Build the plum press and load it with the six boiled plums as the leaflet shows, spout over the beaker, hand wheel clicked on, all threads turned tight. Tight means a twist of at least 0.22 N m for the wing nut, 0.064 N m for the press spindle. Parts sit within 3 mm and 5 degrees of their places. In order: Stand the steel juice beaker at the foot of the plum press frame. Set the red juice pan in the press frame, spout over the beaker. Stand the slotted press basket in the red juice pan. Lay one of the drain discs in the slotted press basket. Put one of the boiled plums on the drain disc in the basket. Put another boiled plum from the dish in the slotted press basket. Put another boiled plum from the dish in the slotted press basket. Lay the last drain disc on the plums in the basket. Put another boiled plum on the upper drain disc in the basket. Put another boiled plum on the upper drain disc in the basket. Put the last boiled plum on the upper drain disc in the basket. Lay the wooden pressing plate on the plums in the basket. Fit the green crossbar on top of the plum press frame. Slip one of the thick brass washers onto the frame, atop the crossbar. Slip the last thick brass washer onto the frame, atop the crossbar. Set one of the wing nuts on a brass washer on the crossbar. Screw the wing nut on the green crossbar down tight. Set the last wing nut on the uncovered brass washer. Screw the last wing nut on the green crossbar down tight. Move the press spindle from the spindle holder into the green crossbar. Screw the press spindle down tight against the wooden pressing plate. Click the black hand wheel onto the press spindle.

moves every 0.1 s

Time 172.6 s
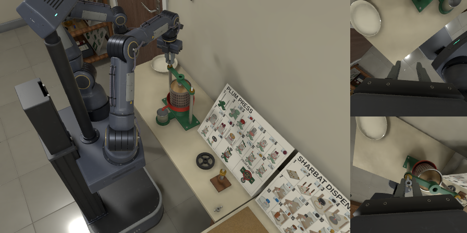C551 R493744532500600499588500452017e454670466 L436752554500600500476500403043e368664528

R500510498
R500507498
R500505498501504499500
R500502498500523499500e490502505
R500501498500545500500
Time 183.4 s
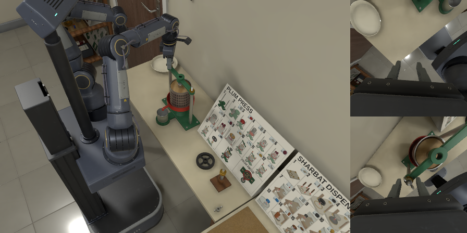C551 R493747532500600500487500401040e444675473 L436752554500600500476500403043e368664528

R499494498
R499484498
R500474496
R502469492500499500500
R504470483500497500500
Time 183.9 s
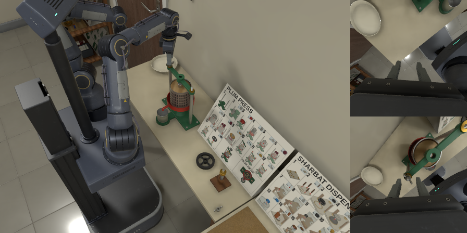C551 R494739531500600500487500401040e444673470 L436752554500600500476500403043e368664528

R506478472500497500500e499486480
R509488460500497500500e497484474
R512497451500496500500e498482469
R514505446500496500500e501482466
R514510446500496500500e502484466
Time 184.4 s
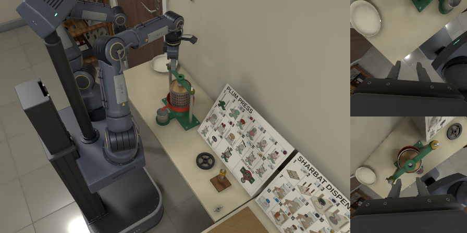C551 R499734511500600500494500400040e444664456 L436752554500600500476500403043e368663528

R513514447500496500500e504487467
R513515448500496500500e506489468
R513516448499496500500e507490469
R513517449499496500500e509492471
R513519450500496500500e510494472
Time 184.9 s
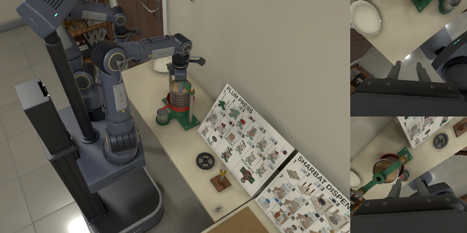C551 R506742485500600500501500400040e447658439 L436752554500600500476500403043e368664528

R514521450500496500500
R514522451500496500500
R514523452499496499500
R514523452499496499500
R514523451500496500500
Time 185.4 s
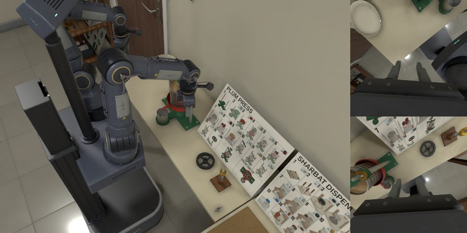C551 R513754460500600500509500400040e454657426 L436752554500600500476500403043e368664528

R515522452500496500500
R515522452500496500500
R516521452499496500500
R516521452499496499500
R517521451500496499500e519504498
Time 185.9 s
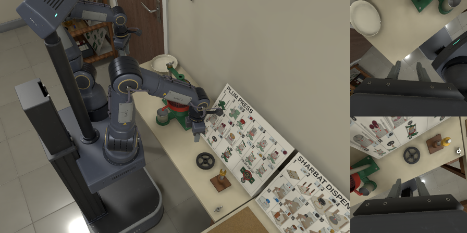C551 R522766435500600500516500401040e463658418 L436752553500600500476500403043e368664528

R516520453500496500500
R517521452500496500500
R518521451500496499500
R518520451500496499500
R517520452499496500500
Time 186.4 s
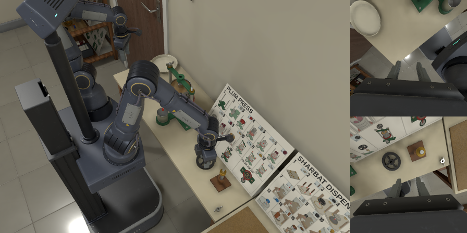C551 R530776413500600501523501403040e477662417 L436752553500600500476500403043e368664528

R517521453499496500500
R517523451500496499500
R516524453500496499500
R515526454
R514528459499498500500
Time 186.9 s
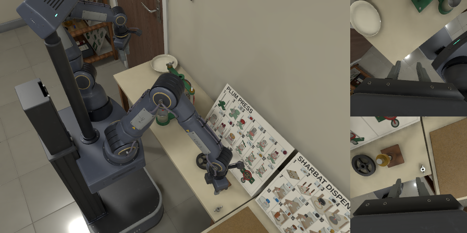C551 R540789386500600500530500405040e495672413 L436752553500600500476500403043e368664528

R512530464
R508526475500500499500
R504521485
R502513494
R500507498
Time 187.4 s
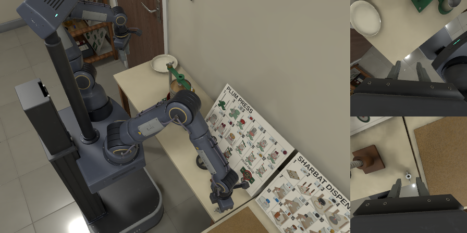C551 R544802375500600500531500405040e506682407 L437751553500600500476500403043e368664528

R499502499
R499501500
R499500500
hold
hold
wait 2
